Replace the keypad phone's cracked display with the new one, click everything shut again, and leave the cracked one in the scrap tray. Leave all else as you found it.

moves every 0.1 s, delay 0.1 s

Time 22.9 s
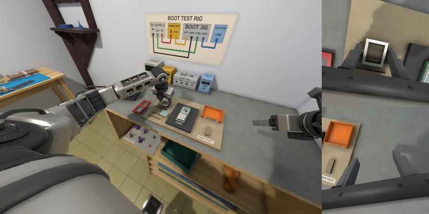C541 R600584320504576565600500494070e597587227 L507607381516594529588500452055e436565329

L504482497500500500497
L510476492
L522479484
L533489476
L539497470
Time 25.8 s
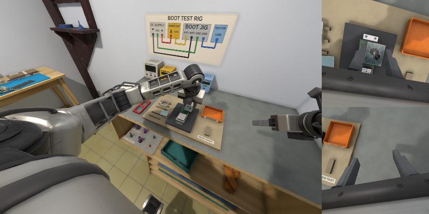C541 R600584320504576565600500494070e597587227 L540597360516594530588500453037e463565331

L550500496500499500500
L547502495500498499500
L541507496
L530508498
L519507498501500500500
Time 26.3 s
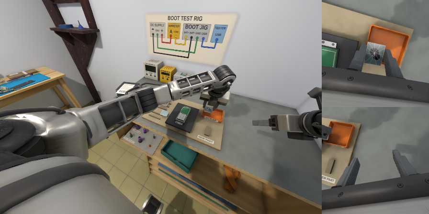C541 R600584320504576565600500494070e597587227 L565598357515594530590500456037e487560325

L510505499
hold
hold
hold
L500505500500502500500
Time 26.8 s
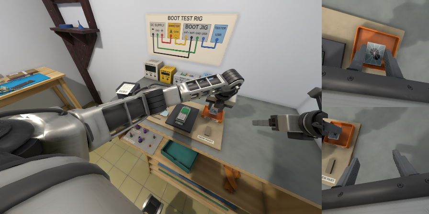C541 R600584320504576565600500494070e597587227 L570601357515594531590500456037e493559322

L501511500500504499500
L501515500
L500514500
L500511500
L500506500
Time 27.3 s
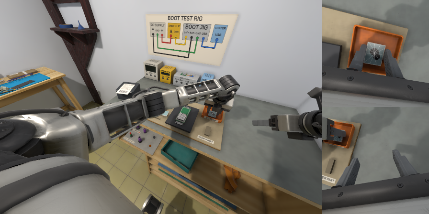C541 R600584320504576565600500494070e597587227 L570607357517594530588499453037e492561322

L500502500
hold
hold
L500501500500500500511
hold
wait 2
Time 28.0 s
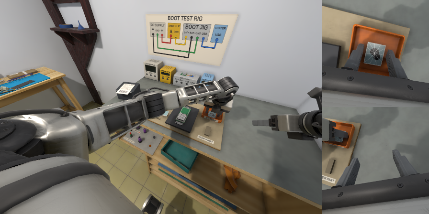C541 R600584320504576565600500494070e597587227 L570608357517594530588499453048e492562321

L500496500
L500491500
L496483500
L490475501e492496507
L479477502499499501500
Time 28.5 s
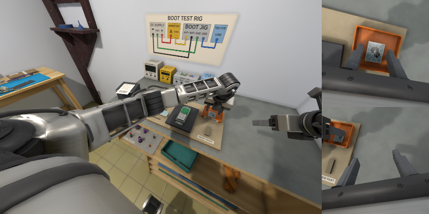C541 R600584320504576565600500494070e597587227 L569602357517594531588499453048e491560322

L467487502497498502500
L457495503496497503500
L453499503495497503500
L451501502495497503500
L450501502496497503500
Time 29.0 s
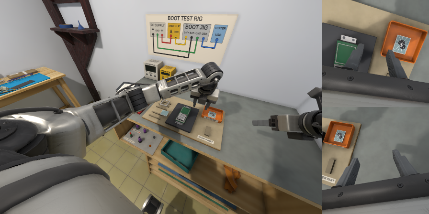C541 R600585320504576565600500494070e597587227 L549597358512596526590500456048e476562329

L450501503496497502500
L450501503496497502500
L451501502495497503500
L452501502495497503500
L455503503496497503500e462493500
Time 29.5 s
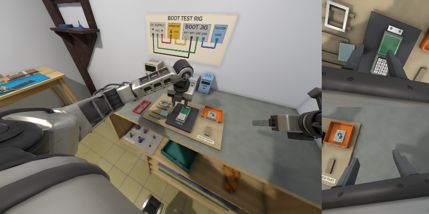C541 R600585320504576565600500494070e597587227 L522597360507598519592501461048e453565331

L461506502497498502500
L472506502498499501500
L482505501
L491504500499500501500
L496502500
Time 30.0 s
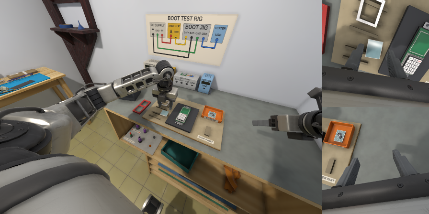C541 R600585320504576565600500494070e597587227 L505600360504599515593501464048e437563330

hold
hold
hold
L503507501501499500494
L504514501
L502517500500499501500
